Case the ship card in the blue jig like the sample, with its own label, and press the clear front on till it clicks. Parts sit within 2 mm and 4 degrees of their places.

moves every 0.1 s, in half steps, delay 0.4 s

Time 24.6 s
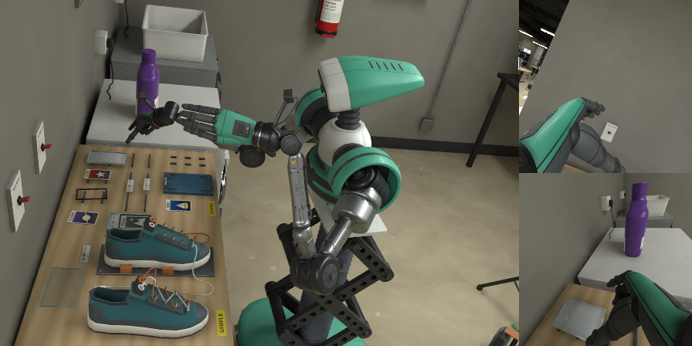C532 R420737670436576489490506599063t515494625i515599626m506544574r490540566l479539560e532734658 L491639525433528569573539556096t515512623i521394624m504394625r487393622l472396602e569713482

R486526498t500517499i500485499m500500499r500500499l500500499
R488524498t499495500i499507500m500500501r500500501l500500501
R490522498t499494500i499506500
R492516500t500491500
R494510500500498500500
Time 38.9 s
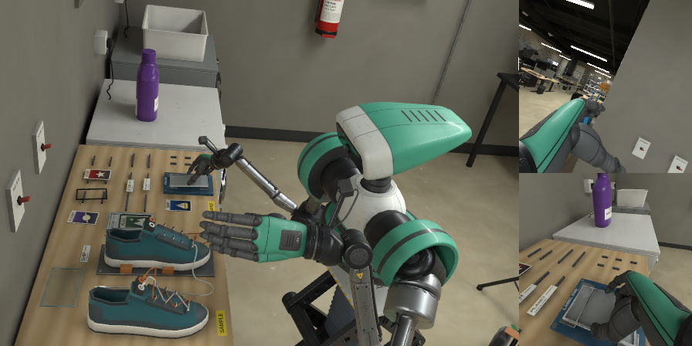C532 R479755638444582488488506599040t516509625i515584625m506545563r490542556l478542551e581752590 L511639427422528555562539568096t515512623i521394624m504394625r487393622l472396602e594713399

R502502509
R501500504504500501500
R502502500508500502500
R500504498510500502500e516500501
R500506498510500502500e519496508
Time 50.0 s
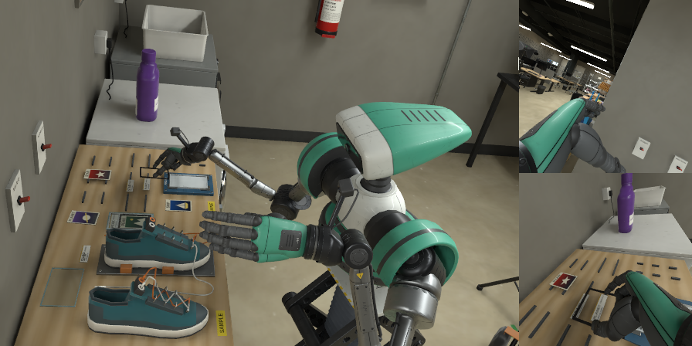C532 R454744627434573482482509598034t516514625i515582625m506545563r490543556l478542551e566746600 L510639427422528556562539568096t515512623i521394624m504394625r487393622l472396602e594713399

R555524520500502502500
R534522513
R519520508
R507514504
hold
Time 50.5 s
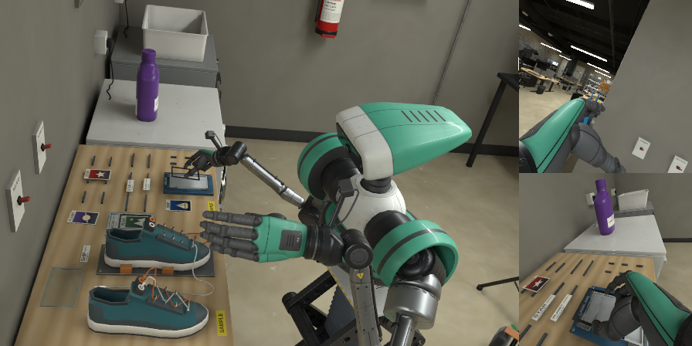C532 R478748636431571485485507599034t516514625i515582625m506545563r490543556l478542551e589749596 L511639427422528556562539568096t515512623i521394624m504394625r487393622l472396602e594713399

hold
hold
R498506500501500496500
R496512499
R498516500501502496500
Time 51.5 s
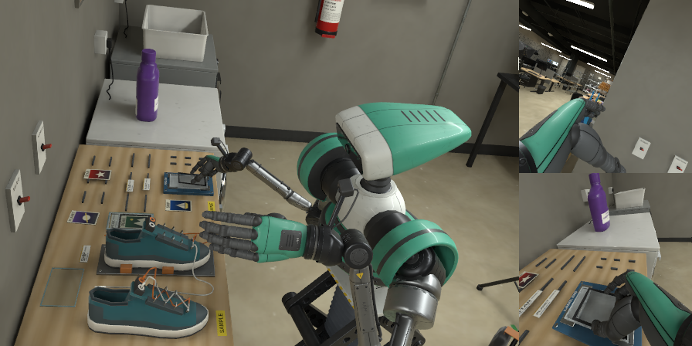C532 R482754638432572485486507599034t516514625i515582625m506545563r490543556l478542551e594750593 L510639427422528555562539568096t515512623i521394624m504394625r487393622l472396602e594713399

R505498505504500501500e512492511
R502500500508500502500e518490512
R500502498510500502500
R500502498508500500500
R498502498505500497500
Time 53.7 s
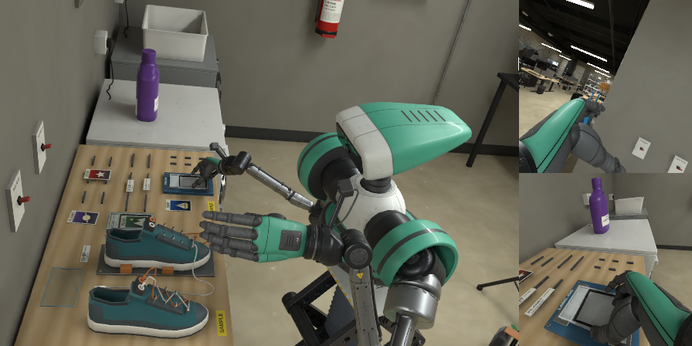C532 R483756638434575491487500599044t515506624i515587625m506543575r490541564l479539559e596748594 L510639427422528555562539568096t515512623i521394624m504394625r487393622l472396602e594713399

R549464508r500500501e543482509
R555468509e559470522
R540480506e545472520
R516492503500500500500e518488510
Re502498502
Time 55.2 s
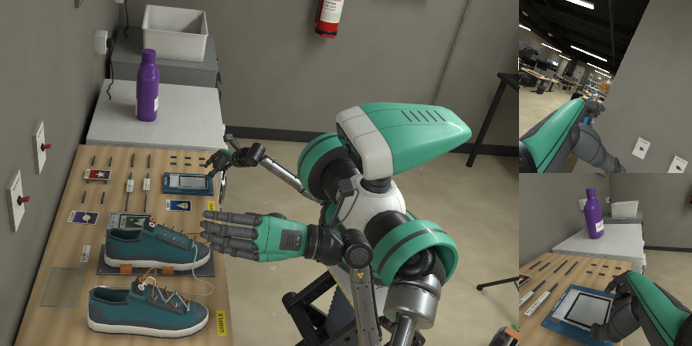C532 R493747638435575492487500599039t515509625i515584625m506543575r490541566l479539559e605744598 L511639427422528555562539568096t515512623i521394624m504394625r487393622l472396602e594713399

R473522425502500490500i499508501m500500501r500500501
R476526450
R479524471499500496500
R488514489
hold
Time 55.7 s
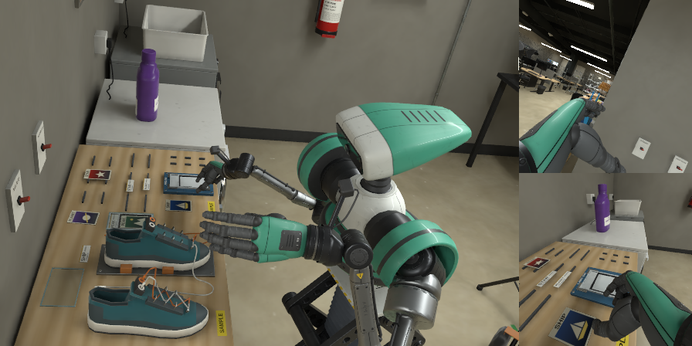C532 R488748614441581493488500599032t515514624i515578625m506544574r490540566l478539560e596747597 L511639427422528555562539568096t515512623i521394624m504394625r487393622l472396602e594713399

R500500500
hold
R498502500
R478510498500498498500
R458518493
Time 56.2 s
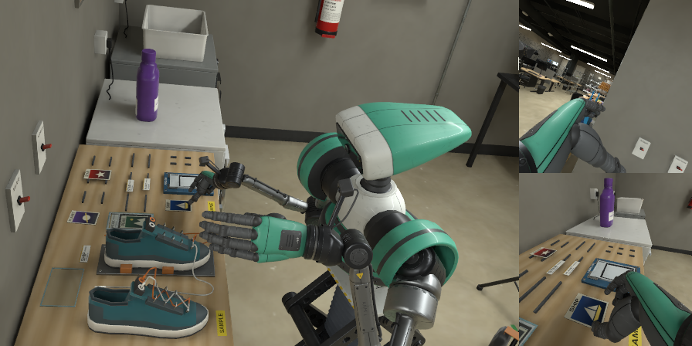C532 R484753607444583493489501599035t515512624i515581626m506544574r490540566l478539560e591749596 L510639427422528555562539568096t515512623i521394624m504394625r487393622l472396602e594713399

R455528493e467502503
R466534495502498500500
R482528498
R494520499
hold
R500504500
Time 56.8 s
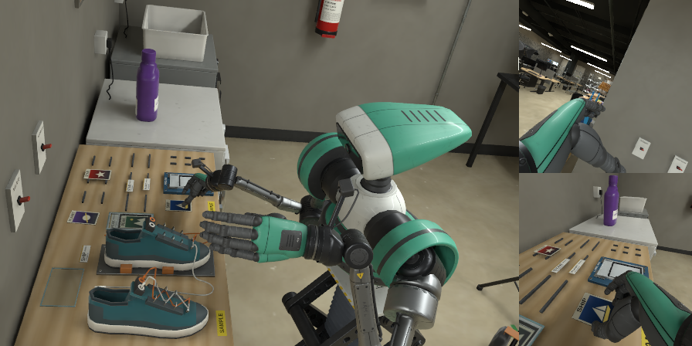C532 R477756606445583493488500599035t515512624i515581626m506544574r490540566l478539560e585749596 L510639427422528555562539568096t515512623i521394624m504394625r487393622l472396602e594713399

hold
hold
hold
R502500500
R500502500
R500504500
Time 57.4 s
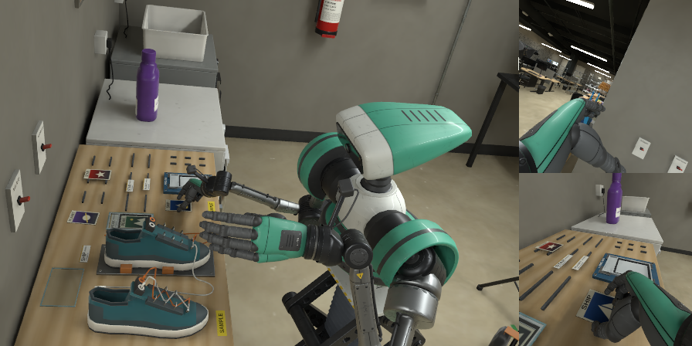C532 R475761606445583493487500599035t515512624i515581626m506544574r490540566l478539560e585749596 L510639427422528555562539568096t515512623i521394624m504394625r487393622l472396602e594713399

R500506500
hold
R500506500t499500500
hold
hold
Rt498500500i500500499
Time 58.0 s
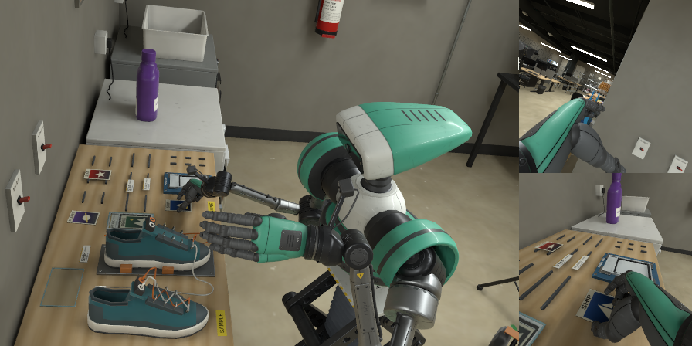C532 R475761606445583493487500599035t516512624i515581626m506544574r490540566l478539560e585749596 L511639427422528556562539568096t515512623i521394624m504394625r487393622l472396602e594713399

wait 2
R500504500t499505500i500495500
hold
Ri500495501
Rt499504500i500496500
Rt499504500i500496500
Rt499504500
R498502500t499502500i500498500
Rt499506499i500493499m500500498r500500498l501500498
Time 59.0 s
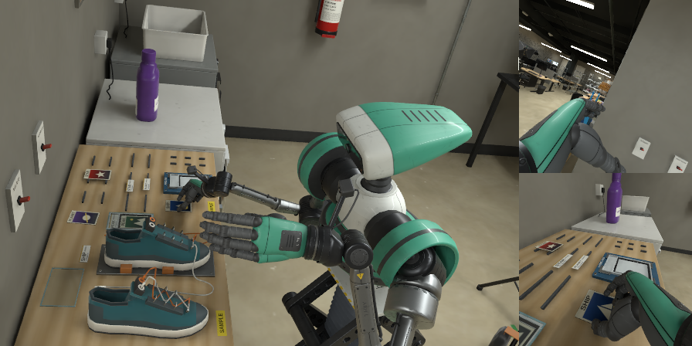C532 R475761606445583493487500599029t516516624i515577625m506544574r490540566l478539560e585749596 L511639427422528556562539568096t515512623i521394624m504394625r487393622l472396602e595713399

R500504500t499509499i500491499m500500497r500500497
R500504500i501491499m500500497r500500497l501500497
Rm500500497r500500497l501500497
Rm500500497r500500497
Rm500500497r500500497l501500498
Rm500500497r500500497l500500498
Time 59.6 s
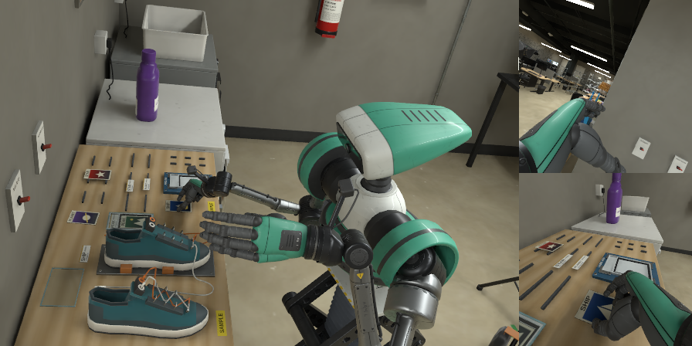C532 R475761606445583493487500599028t516516625i515576625m506544572r490540564l479539558e585749596 L511639427422528556562539568096t515512623i521394624m504394625r487393622l472396602e594713399

hold
Rm500500497r500501497l500500498
hold
R500502500m500500497l500501498
R500498500
R500492500m500501498r500501499l500501499
R500484500
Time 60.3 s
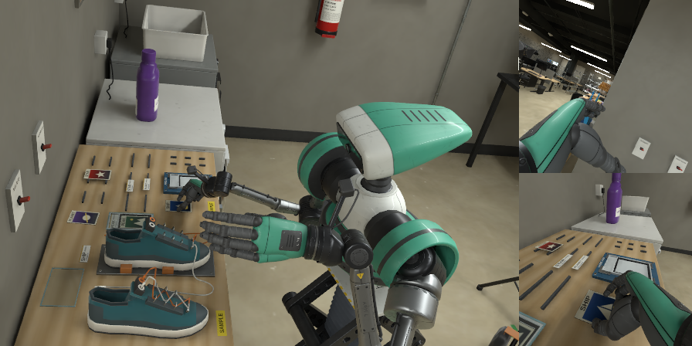C532 R475761606445583493487500599028t516516625i515576626m506544565r490540558l479539553e585749596 L511639427422528556562539568096t515512623i521394624m504394625r487393622l472396602e594713399

R500474508
R504466521498500500500r499501499l500501499
R508466540496500497500
R514470560497500495500
R519476577497500493500
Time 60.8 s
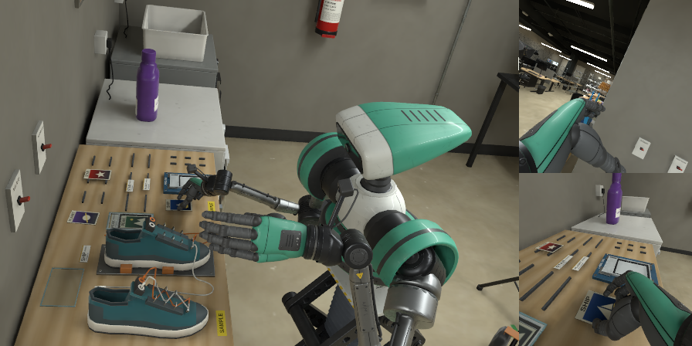C532 R475759606445583493487500599028t515517625i515576626m506545562r490541557l478540552e585749596 L510639427422528555562539568096t515512623i521394624m504394625r487393622l472396602e594713399

R523482588495500493500e508486528
R523488588495502493500e509486526
R520494580495502495500e508488522
R517500565497500495500
R514506550499500496500
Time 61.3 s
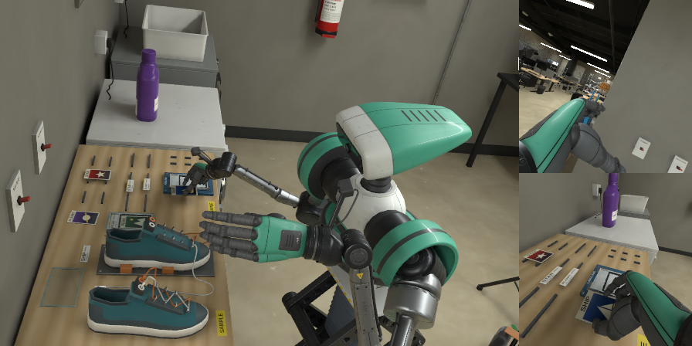C532 R478752619448585491487503599029t515517625i516576626m506545562r490542556l478541551e584748599 L510639427422528556562539568096t515512623i521394624m504394625r487393622l472396602e594713399

R510506533
R504508519
R502508509
hold
hold
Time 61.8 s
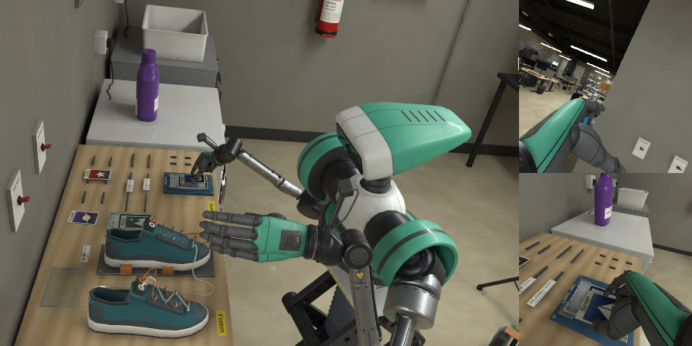C532 R482751636452587488488507599029t515517625i516576626m506545562r490542556l478541551e586745604 L511639427422528556562539568096t515512623i521394624m504394625r487393622l472396602e594713399

hold
R502506500500502500500
R502512502500504500500
R502514502
R500512500
R498508500
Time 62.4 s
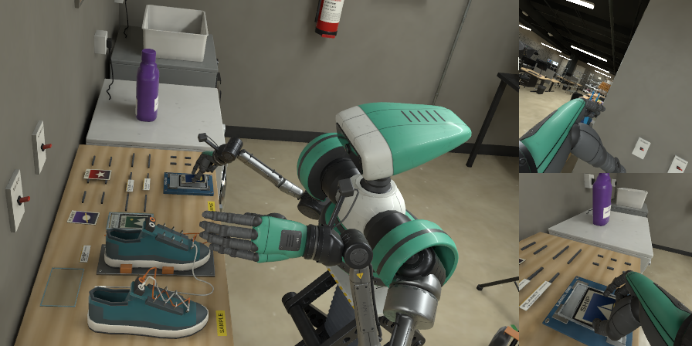C532 R483753638452587488488506599029t515517625i516576626m506545562r490542556l478541551e587745604 L510639427422528555562539568096t515512623i521394624m504394625r487393622l472396602e594713399

R496504501
R493500505
R493500507
R495500503502500498500
R498502500506500499500
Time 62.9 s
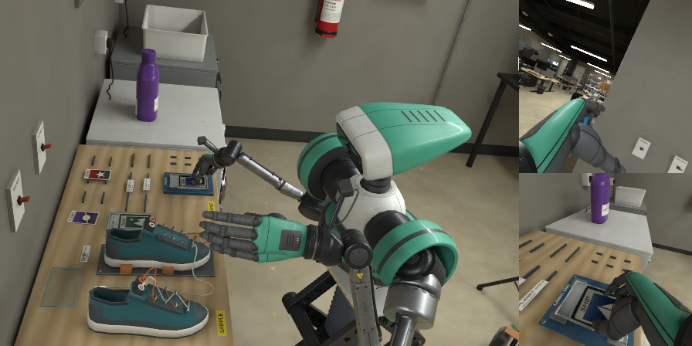C532 R483756638452587489489506599029t515517625i516576626m506545562r490542556l478541551e587745603 L511639427422528555562539568096t515512623i521394624m504394625r487393622l472396602e594713399

R500502498508500502500
R502502498508500502500
R502502498505500503500
R502502498
R502500498
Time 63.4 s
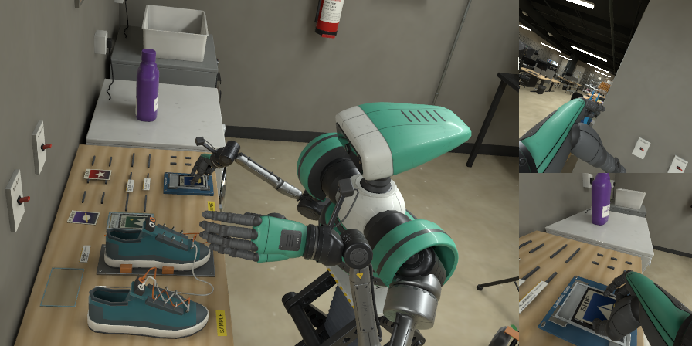C532 R482756639452587492489504599029t515516625i515576626m506545562r490542556l478541551e586745604 L510639427422528555562539568096t515512623i521394624m504394625r487393622l472396602e594713399

hold
hold
hold
Rt500507499i500493499m500500501r500501501l500500501
Rt500503499i500498499m500499505r500499504l500500503
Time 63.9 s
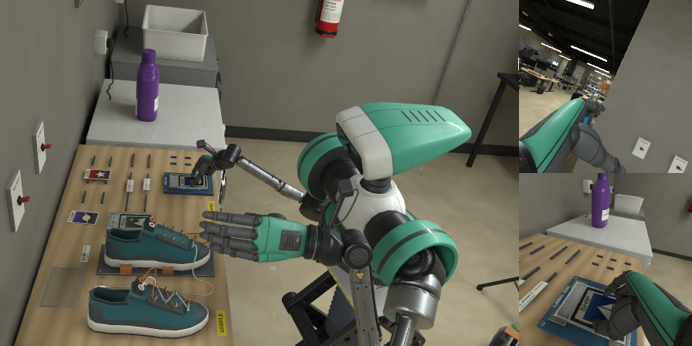C532 R482756639451587494489501599029t515516625i515576626m506545562r490542556l478541551e588746603 L511639427422528555562539568096t515512623i521394624m504394625r487393622l472396602e594713399

Rt500497500i500504500m500499509r500498508l501498507
Rt500496500i500506500m500501508r500499506l501499504
Rt500495500i500506500m500500506r500500503
Ri500505500m500500504r500500502l500500502
Rr500499503l500500502
Rr500500502
R500498500t500498500i499503500r500500501l500500501
R500492500
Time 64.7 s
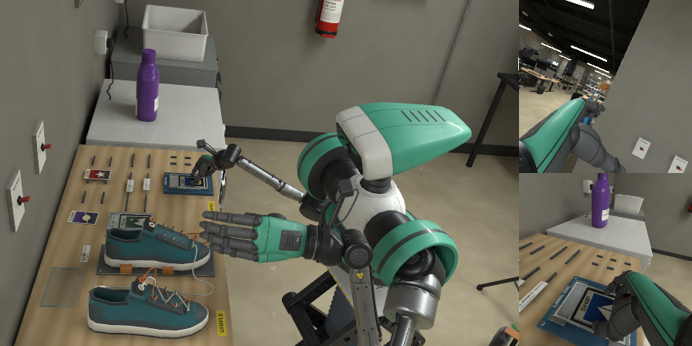C532 R482756639451587494489501599034t515513624i515580625m506544572r490541563l478540556e588746603 L511639427422528555562539568096t515512623i521394624m504394625r487393622l472396602e594713399

R508480500i499503500
R522468502i500501500l501499501
R538464506498500500500i500499500e523492507
R550466506t500501500
R544474505
R524488503
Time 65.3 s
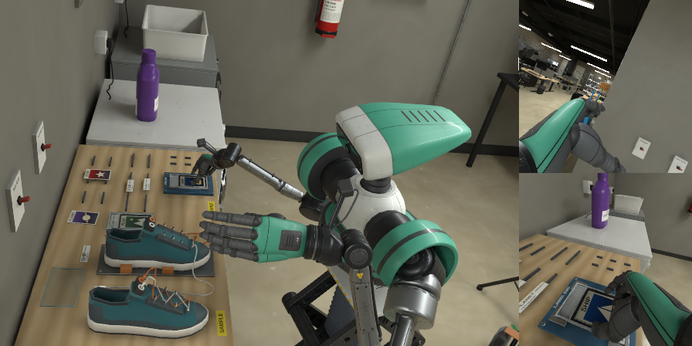C532 R482755639451587494489501599036t515512624i515583625m506544574r490540566l478540559e588745603 L510639427422528555562539568096t515512623i521394624m504394625r487393622l472396602e594713399

hold
hold
R498500500
hold
hold
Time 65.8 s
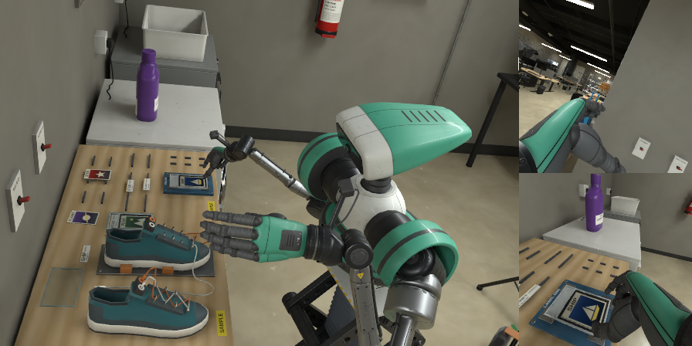C532 R492747640451587494489501599036t515512624i515582625m506544574r490540566l479539560e594744603 L511639427422528556562539568096t515512623i521394624m504394625r487393622l472396602e594713399

R500498500
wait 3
R488492487500494500500t500505500i500494500
R475484472500486502500t500511500i500489500
R456480454500476502500t500511500i500488500
R445484442499470504500t500510500i501488500e474492517
